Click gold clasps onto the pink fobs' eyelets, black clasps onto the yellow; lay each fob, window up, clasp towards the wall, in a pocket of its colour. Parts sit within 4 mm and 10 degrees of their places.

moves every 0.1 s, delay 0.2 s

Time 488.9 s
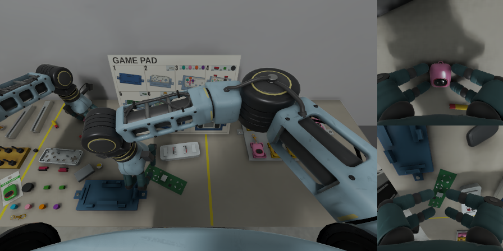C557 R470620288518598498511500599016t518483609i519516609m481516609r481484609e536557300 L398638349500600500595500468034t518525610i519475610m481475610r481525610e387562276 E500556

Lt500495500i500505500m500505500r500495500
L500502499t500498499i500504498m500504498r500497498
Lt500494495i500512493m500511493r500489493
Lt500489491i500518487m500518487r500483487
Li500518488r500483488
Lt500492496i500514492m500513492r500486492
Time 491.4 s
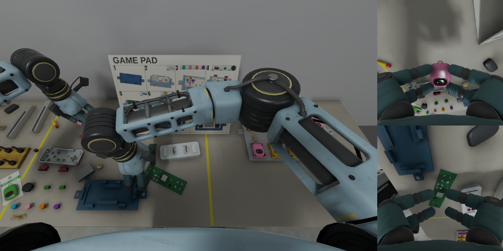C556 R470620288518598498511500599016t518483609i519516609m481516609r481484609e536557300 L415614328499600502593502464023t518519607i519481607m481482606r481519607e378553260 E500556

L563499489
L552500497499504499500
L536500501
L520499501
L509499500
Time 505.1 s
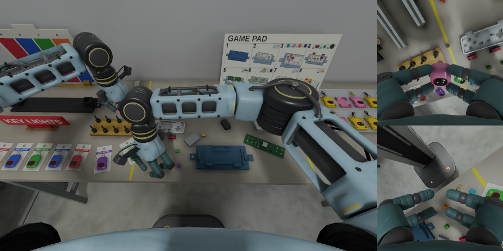C557 R474620289506595469432526568017t518483609i519517609m481517609r481484609e547561302 L444611339500600500590500457022t518519607i519481607m481482606r481518607e392555283 E500556

R496507504525540488500
R497515503521532492500e480490495
R498520502515522495500
R499519501509512498500
R500513500
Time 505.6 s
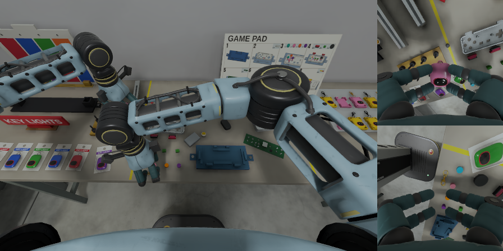C557 R473622291516599496480507598017t518483609i519517609m481516609r481484609e539556301 L444611339500600500590500457022t518519607i519481607m481482606r481518607e392555283 E500556

R501507500
hold
hold
hold
hold
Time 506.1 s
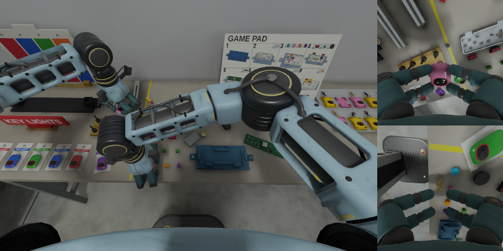C557 R472628292517598502491500600017t518483609i519517609m481516609r481484609e537557300 L444611339500600500590500457022t518519607i519481607m481482606r481518607e392555283 E500556

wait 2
R500501498500503500500
R499505497500505500500
R498512496500508500500
R498519496500508500500
R498522497500506500500
R500522498
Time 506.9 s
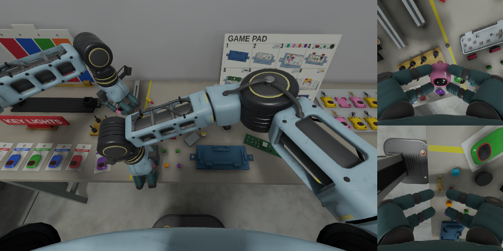C557 R472630291518598501496500600017t518483609i519517609m481516609r481484609e536558299 L444611339500600500590500457022t518519607i519481607m481482606r481518607e392555283 E500556

R501515499
R501509499500501501500
hold
hold
hold
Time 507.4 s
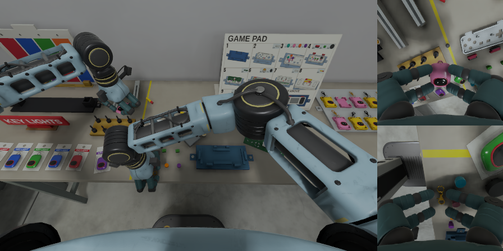C557 R471638291517598499502500600016t518484609i519516609m481516609r481484609e535562298 L444611339500600500590500457022t518519607i519481607m481482606r481518607e392555283 E500556

Rt500504500i500496501m500495500r500505500
hold
Rt500504501i500496501r500505500
Rt500504501i500496501m500495500r500505500
Rt500504501i500496501m500495500r500505500
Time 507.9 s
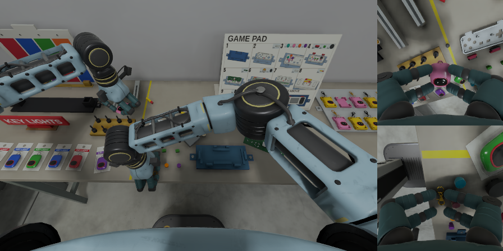C557 R471638291517599499502501600008t518488608i519513608m481512609r481488609e535562298 L444611339500600500590500457022t518519607i519481607m481482606r481518607e392555283 E500556

Rt500504501i500496501m500495500r500505500 Lt500492496
Rt500504501i500496501m500495500r500505500
Rt500504501i500496501m500496500r500504500
Rt500501500i500499500m500499500r500501499
Rt500502498i500496498m500496497r500504497
